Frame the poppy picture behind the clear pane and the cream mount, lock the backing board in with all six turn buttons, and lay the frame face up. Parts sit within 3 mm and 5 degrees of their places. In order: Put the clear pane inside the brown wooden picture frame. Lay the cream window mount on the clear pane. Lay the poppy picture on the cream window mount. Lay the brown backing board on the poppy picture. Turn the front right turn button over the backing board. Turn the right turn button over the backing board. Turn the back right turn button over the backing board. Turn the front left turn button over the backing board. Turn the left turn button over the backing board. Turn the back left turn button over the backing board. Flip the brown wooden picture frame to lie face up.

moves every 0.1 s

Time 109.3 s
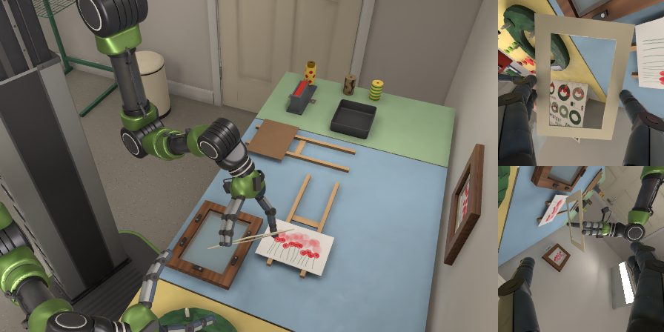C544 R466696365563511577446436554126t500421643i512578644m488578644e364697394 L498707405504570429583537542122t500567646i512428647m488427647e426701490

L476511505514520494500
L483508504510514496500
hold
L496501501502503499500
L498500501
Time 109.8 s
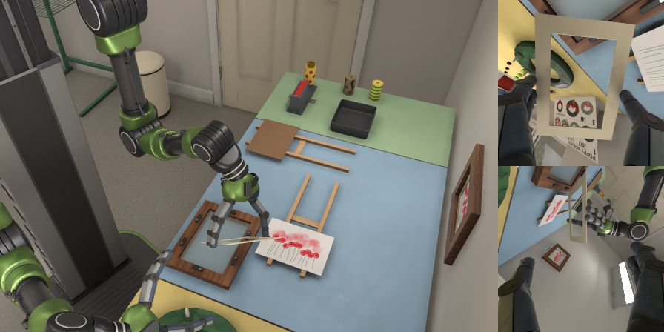C544 R466696365563511577446436554126t500421643i512578644m488578644e364697394 L493710407498578437590529532122t500567646i512428647m488427647e425701491

hold
Li500512504m500506502
hold
hold
L494503503504507497500
L488506505508513495500
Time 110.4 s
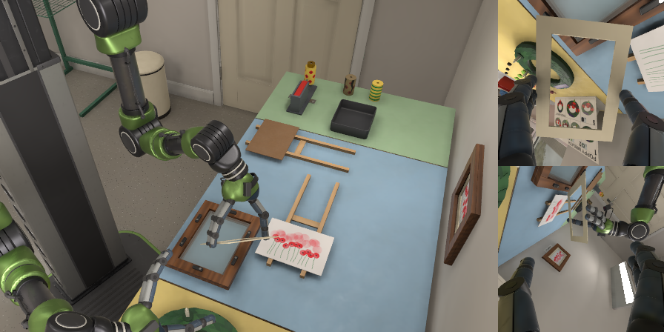C544 R466696365563511577446436554126t500421643i512578644m488578644e364697394 L493710407498578437590529532122t500567646i512428648m488427647e424701491

L483509507512518494500
L480510508514520493500t500491502i500502500m500511503
L480511510514520493500
L481512511514521492500
L483512512514521492500t500491502i500502500m500512504
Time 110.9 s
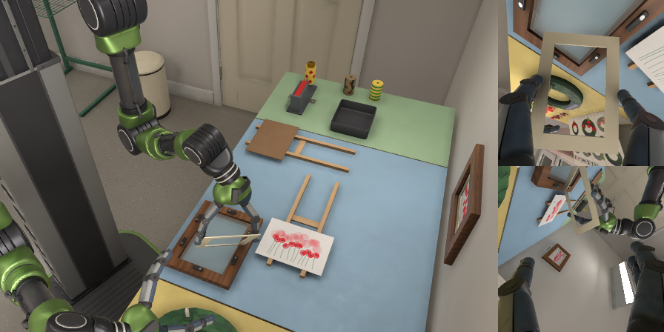C544 R466696365563511577446436554126t500421643i512578644m488578644e364697394 L486715410491588454598515510117t500564646i512436650m488425645e422701493

L484511512514521492500
L484511513514520493500
L485511514514520493500
L485512515514520493500
L486512515514520493500i500503500m500514504
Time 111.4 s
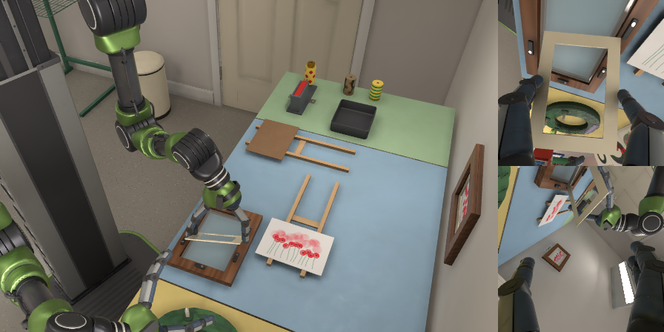C544 R466696365563510577446436554126t500421643i512578644m488578644e364697394 L480720416491596474598504483117t500564646i512436649m488425645e420701496

L486512515514520493500
L487512514513519493500
L490516513512515494500
L494519512510510495500
L498516508
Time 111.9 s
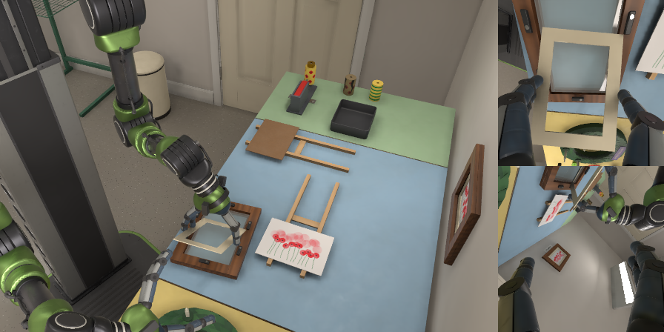C544 R466696365563511577445436554126t500421643i512578644m488578644e364697394 L475725422497600493592500460117t500565646i512436649m488425646e418700501

L500509505
hold
Lt500493500i500503500m500507501
hold
Lt500504497i500497497m500498497
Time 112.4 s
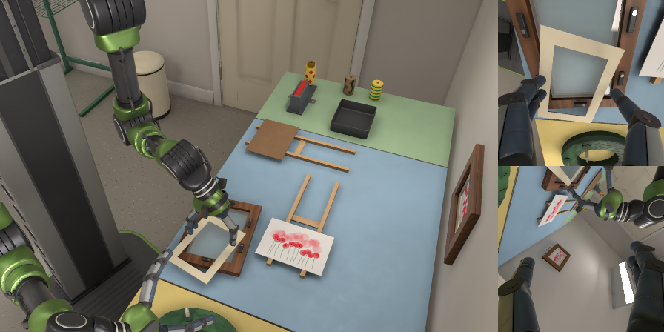C544 R466696365563511577446436554126t500421643i512578644m488578644e364697394 L476728423498600496591500459096t500553648i512441649m488440649e417700502

Lt500504497i500497497m500497497
Lt500502498i500498498m500499498
Lt500497499i500502499m500503499
Lt500495500i500504500m500505500
Lt500495500i500504500m500505500
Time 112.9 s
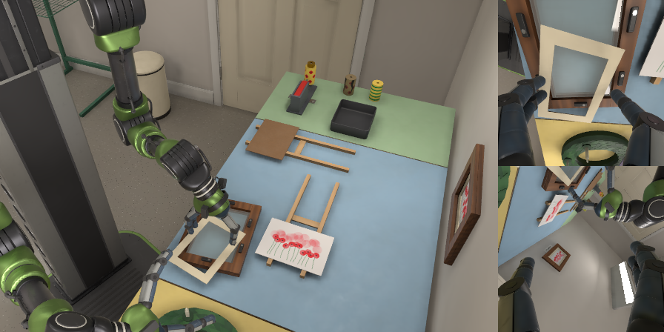C544 R466696365563511577446436554126t500421643i512578644m488578644e364697394 L476728423498600496591500459096t500554645i512440647m488441646e417700502

Lt500510500i500497500m500496500
Lt500520500i500487500m500487500
Lt500523499i500484499m500483499
Lt500516498i500485498m500485498
Lt500509498i500492498
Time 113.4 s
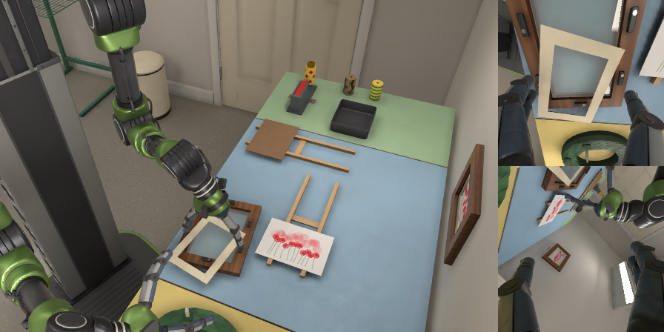C544 R466696365563511577446436554126t500421643i512578644m488578644e364697394 L476728423498600496591500459126t500576644i512424645m488424645e417700502

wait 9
L500500501
hold
hold
L495498496502502499500
L490497490505504499500
L484497481508506498500
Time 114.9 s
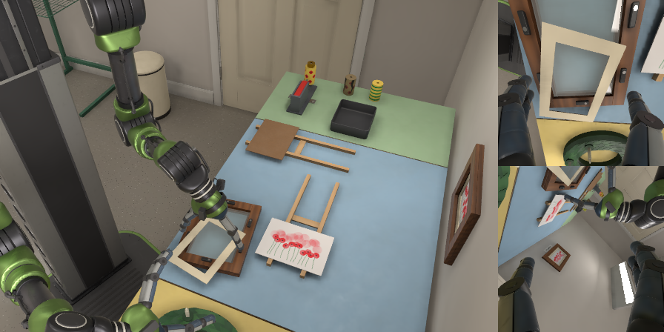C544 R466696365563511577446436554126t500421643i512578644m488578644e364697394 L474728421499600499590500457126t500579644i512422645m488422645e418700501

L480498475511508498500
L477501472512509497500
L476503472513510498500
L479505476511508498500
L484505482508506499500
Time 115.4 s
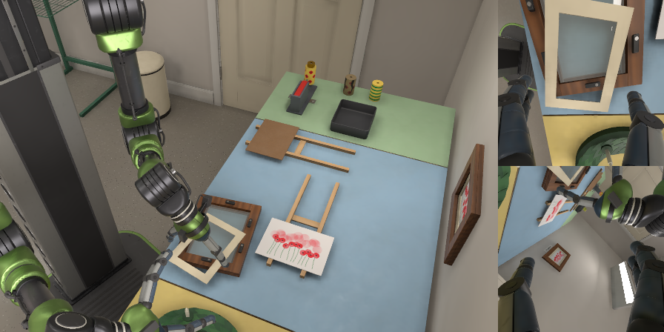C544 R466696365563511577446436554126t500421643i512578644m488578644e364697394 L466729411504599515584505447126t500579644i512422645m488422645e424701491

L490503489505504499500
hold
hold
L499500500
hold
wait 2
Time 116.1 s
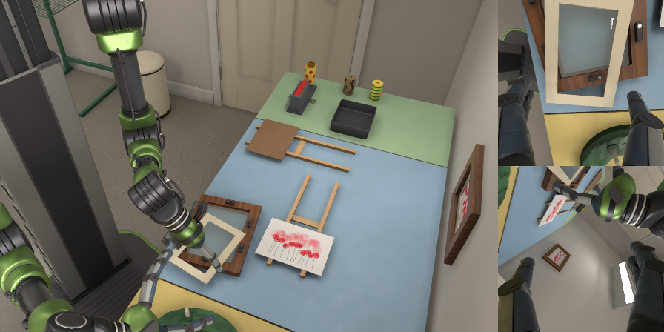C544 R466696365563511577446436554126t500421643i512578644m488578644e364697394 L464729409505598518583506445126t500579644i512422645m488422645e424701488

L498507498t500499500i500501500m500501500
L497514496
L496519496
L497518497t500495502i500504502m500504502
L498514499t500496502
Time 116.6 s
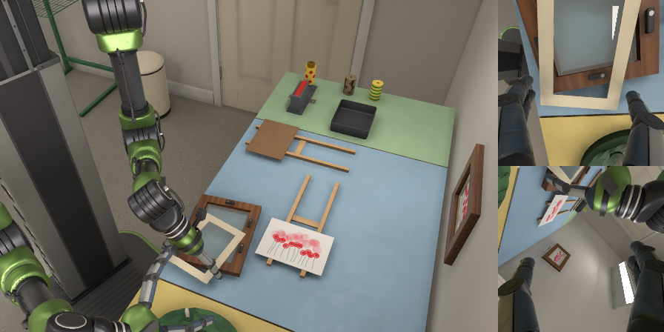C544 R466696365563511577446436554126t500421643i512578644m488578644e364697394 L463735408505598518583506445126t500576644i512425646m488425646e424701488

L499508500
Lt500494501i500506501m500506501
Li500505500m500505500
Li500504500m500504500
Lt500498501i500501501m500501501
Lt500494503i500504502m500504502
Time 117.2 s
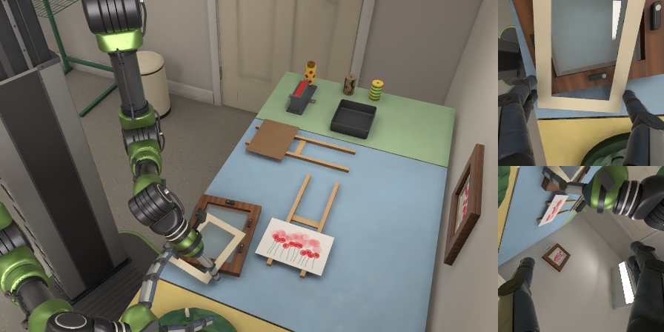C544 R466696365563511577446436554126t500421643i512578644m488578644e364697394 L463736408505598518583506445125t500572645i512429646m488429646e424701489

Lt500489504i500508503m500508503
Lt500488504i500509503m500509503
Lt500489503
hold
Li500509502m500509502
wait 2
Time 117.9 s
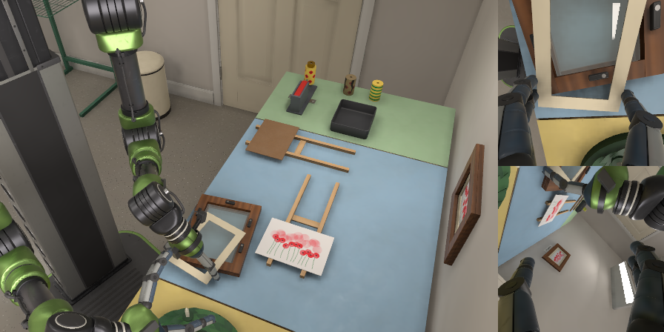C544 R466696365563511577446436554126t500421643i512578644m488578644e364697394 L463736408505598518583506445123t500570646i512430647m488430647e424701489

L500490501
L501480502499499501500
L506472506496495501500
L511471511493490501500
L516476516491486501500
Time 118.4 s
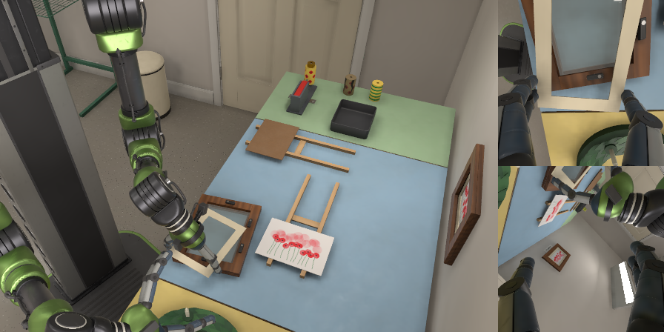C544 R466696365563510577445436554126t500421643i512578644m488578644e364697394 L464729409503599514585505448123t500570646i512430647m488430647e424701489

L519484519489484501500
L520491519489483501500
L519495518489484500500
L515502517492487500500
L511508515495491500500
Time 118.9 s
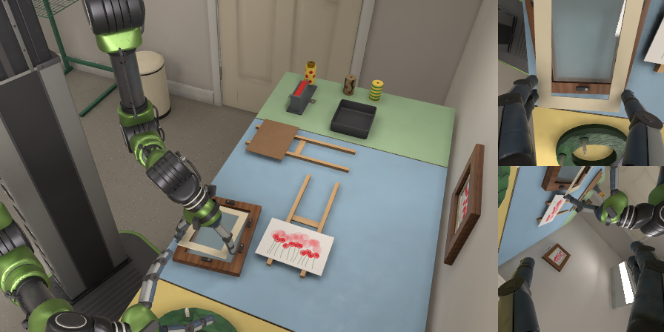C544 R466696365563511577446436554126t500421643i512578644m488578644e364697394 L472725415500600500594500467123t500570646i512430647m488430647e422701494

L506508511
hold
hold
hold
hold
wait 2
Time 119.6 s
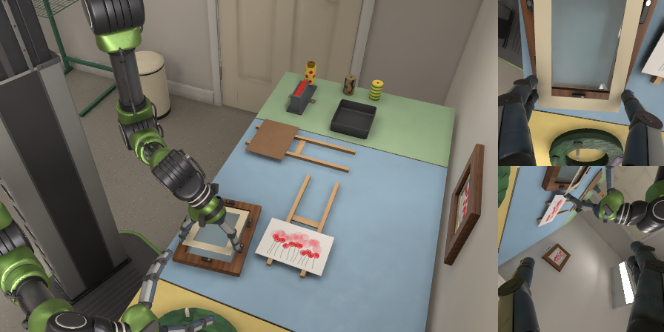C544 R466696365563511577446436554126t500421643i512578644m488578644e364697394 L474728418500600498596500471123t500570646i512430647m488430647e421701497

L500505504501500498500
L501510508503500498500
L501514509503500498500
L501513507t500493502i500507502m500507502
L501510504t500498501i500502501m500502501
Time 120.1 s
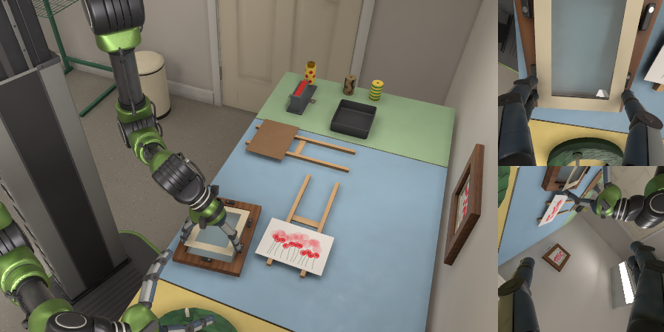C544 R466696365563511577446436554126t500421643i512578644m488578644e364697394 L474732420502600501596499471123t500571646i512430647m488430647e420701499

L500506503t500501500i500499500m500499500
Lt500502500i500498500m500498500
Lt500503500i500497500m500497500
Lt500503499i500497499m500497499
Li500497499m500497499
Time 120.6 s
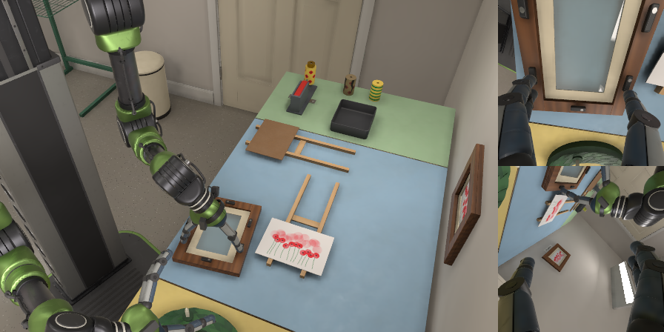C544 R466696365563511577446436554126t500421643i512578644m488578644e364697394 L474733420502600501596499471126t500575645i512426646m488426646e420701500

Lt500502499
Li500498499
hold
Lm500499500
Lt500501500
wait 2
L500488500
L503478500500498500500t500502499i500498499m500498499
L514475499500492500500
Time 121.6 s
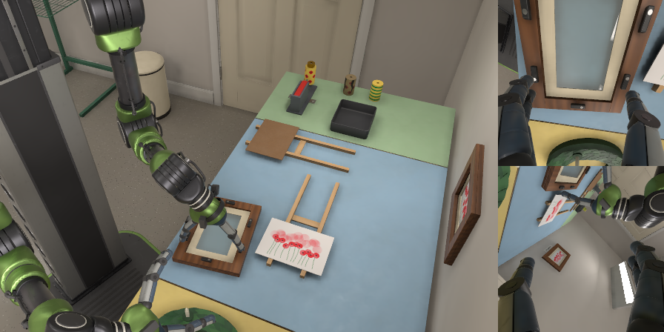C544 R466696365563511577446436554126t500421643i512578644m488578644e364697394 L475730420502600501596499472126t500578645i512424645m488424646e420701499

L526480499501485500500i500498499
L536487498501479501500m500499499
L540492498501476501500t500500499
L542494498501475501500
L542495498500475501500
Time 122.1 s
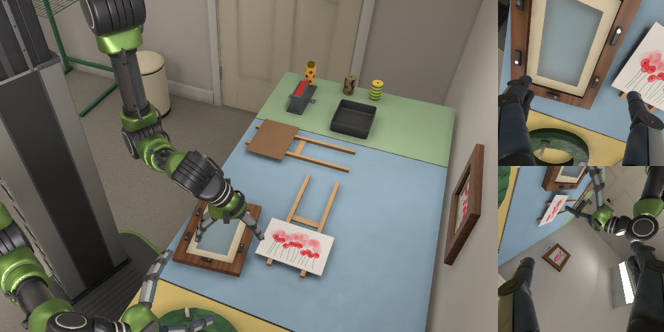C544 R466696365563511577446436554126t500421643i512578644m488578644e364697394 L486725419500600502600500494126t500579644i512422645m488422645e427701486

L542496498500475501500
L542497498501475501500
L543498498501475500500
L543500497501475500500
L543501498501475500500
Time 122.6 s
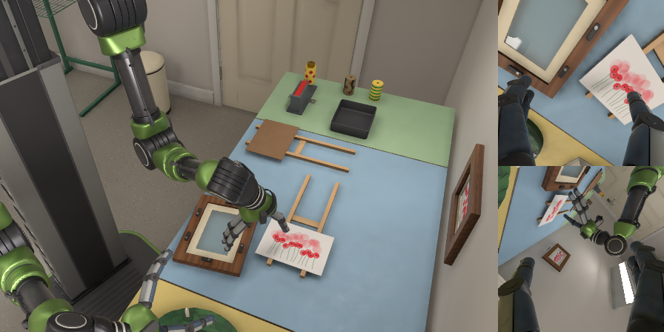C544 R466696365563511577446436554126t500421643i512578644m488578644e364697394 L505724417498600502595501532126t500579643i512422644m488422644e438698474

L542502498501476501500
L543504498501476501500
L542505498502475501500
L542507498502475500500
L542508498502475500500
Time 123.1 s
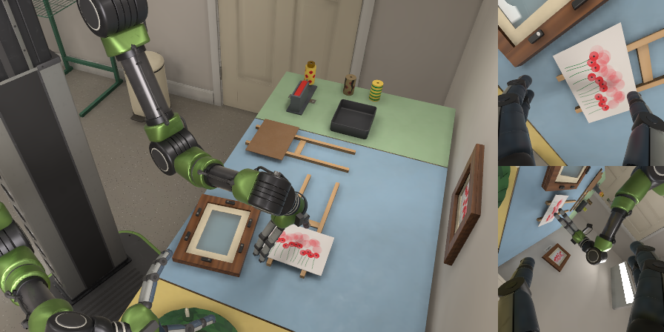C544 R466696365563511577446436554126t500421643i512578644m488578644e364697394 L522726416495600503578502562126t500579643i512422644m488422644e452692463

L542509498502476500500
L542509498502476500500
L541509498501476500500
L539509498501477500500
L533507498501480500500
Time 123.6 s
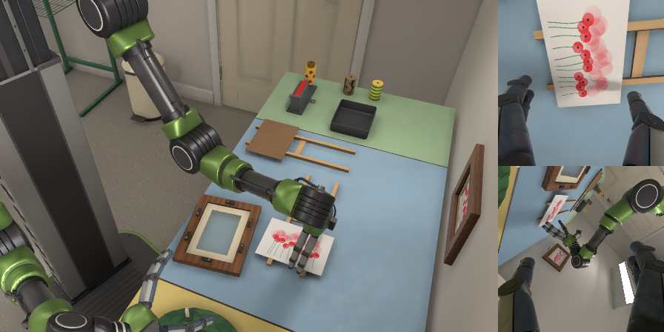C544 R466696365563511577446436554126t500421643i512578644m488578644e364697394 L539731414493600504554501584126t500579643i512422644m488422644e468680454

L525505499501485500500
L515502500500491500500
hold
hold
hold
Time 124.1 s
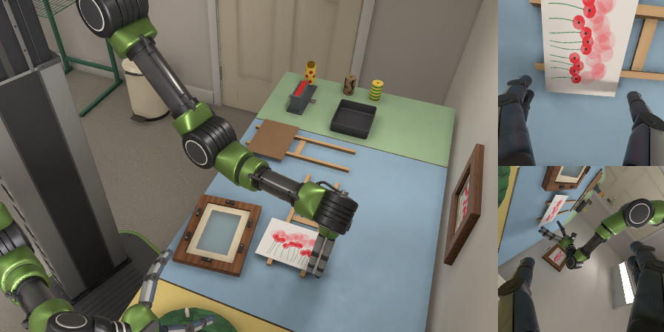C544 R466696365563511577446436554126t500421643i512578644m488578644e364697394 L545732414492600503542500591126t500579643i512422644m488422644e475673450

hold
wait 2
L499506501501499500500i500501501m500502501
L499513501t500496502i500504502m500505502
L500518501t500499501i500501501m500502501
L499517501t500495502i500504502m500504502
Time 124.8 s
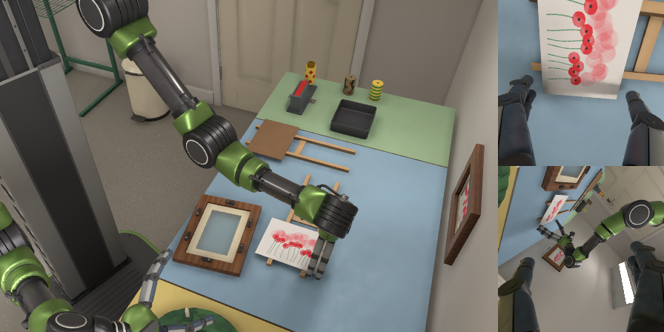C544 R466696365563511577446436554126t500421643i512578644m488578644e364697394 L546734414492600504541500591126t500577644i512424646m488425646e476673450

L499512501i500505501m500505501
L499507501i500506501m500504501
Lt500494500i500505500m500505500
Li500504500m500504500
Lt500499500i500499500m500504500
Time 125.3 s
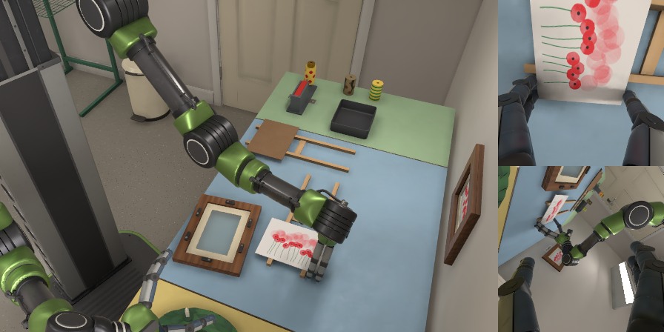C544 R466696365563511577446436554126t500421643i512578644m488578644e364697394 L546739414492600504541500591125t500572645i512430647m488430647e476672450

Lt500496502i500503501m500503501
L499499501t500491504i500507503m500506503
Lt500486504i500510502m500509503
hold
Li500509502
Lm500510502
hold
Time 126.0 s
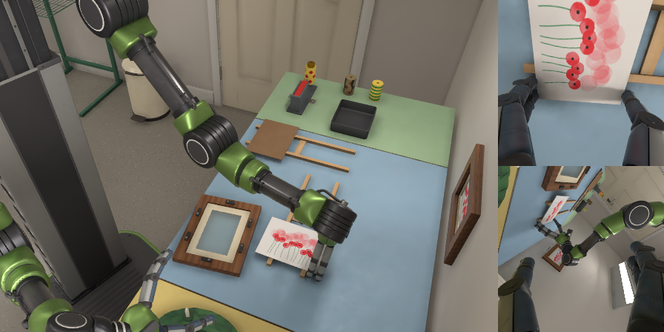C544 R466696365563511577446436554126t500421643i512578644m488578644e364697394 L546739414492600504541499591122t500570646i512431647m488431647e476672450

hold
L499488500
L497476499499501500500
L492465495495504502500
L485461490490508505500
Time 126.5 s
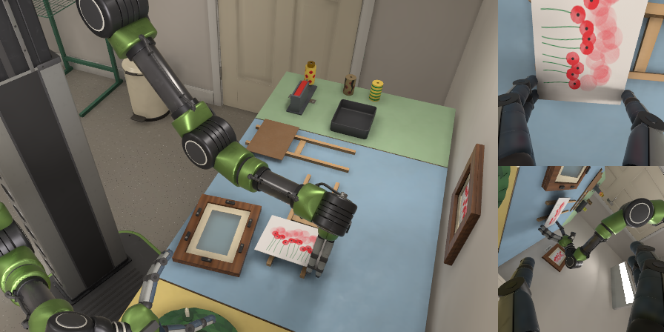C544 R466696365563511577446436554126t500421643i512578644m488578644e364697394 L545733413492600503542501591122t500570646i512431647m488431647e475674450

L478464486486511507500
L475469483484513508500
L473474481483514509500
L473476480482514509500
L473477480481514509500
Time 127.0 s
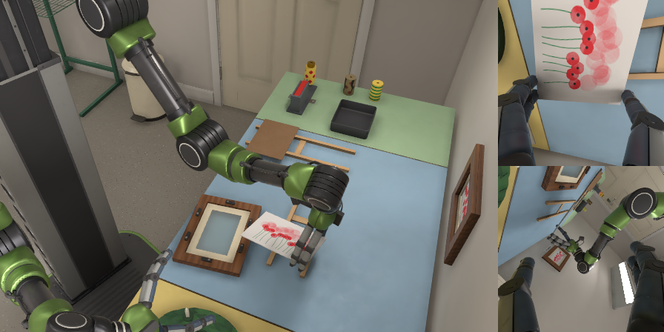C544 R466696365563511577446436554126t500421643i512578644m488578644e364697394 L534720405479596483556527578122t500570646i512431647m488431647e471679454

L472477481481514509500
L472477481481514509500
L472477480481514508500
L472478480481514508500
L472478479480513507500
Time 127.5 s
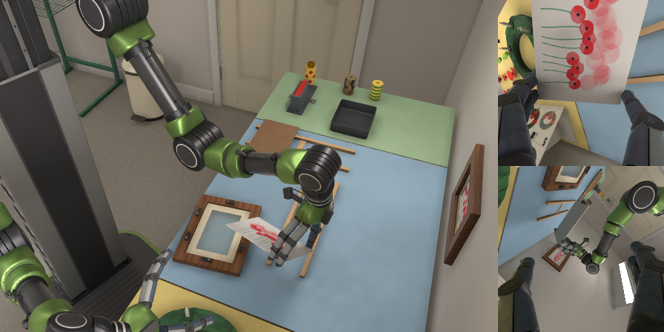C544 R466696365563511577446436554126t500421643i512578644m488578644e364697394 L523711397462586465565551556122t500570646i512431647m488431647e468682457

L472478479480513507500
L472479479479512507500
L472479480479511506500
L472479480478511505500
L472480480477510505500
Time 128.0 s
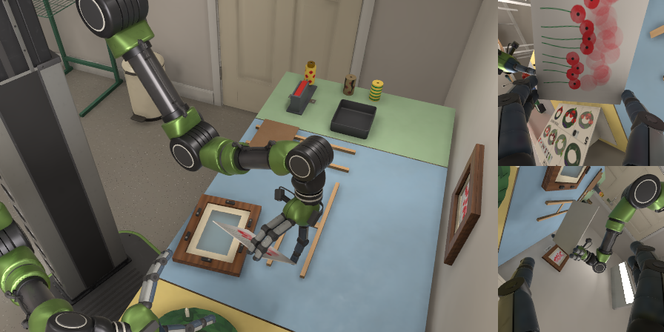C544 R466696365563511577446436554126t500421643i512578644m488578644e364697394 L511703388449570450567569528122t500570646i512431647m488431647e465685460

L471481479477510504500
L472481479477509504500
L471482479476508503500
L472482479476507503500
L472483480476506503500
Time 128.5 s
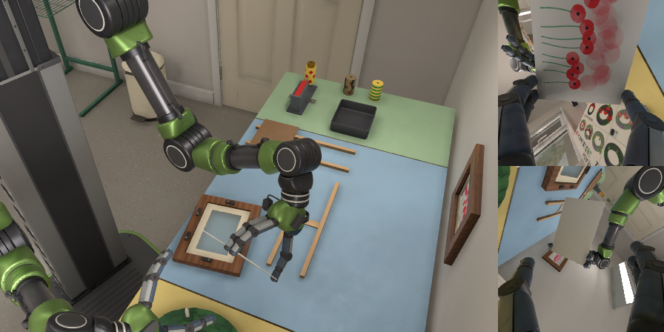C544 R466696365563511577446436554126t500421643i512578644m488578644e364697394 L501696380439551439564576499122t500570646i512431647m488431647e460688463

L472482480476506503500
L472483480476506503500
L472483479475506502500
L472484479475505502500
L473484479476505502500
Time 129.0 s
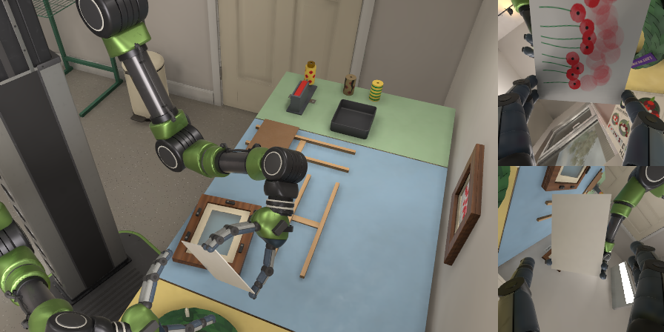C544 R466696365563511577446436554126t500421643i512578644m488578644e364697394 L488688371432524431560573466122t500570646i512431647m488431647e454692467

L474485481478504502500
L478487484481504502500
L483490488485503502500
L489494493
hold
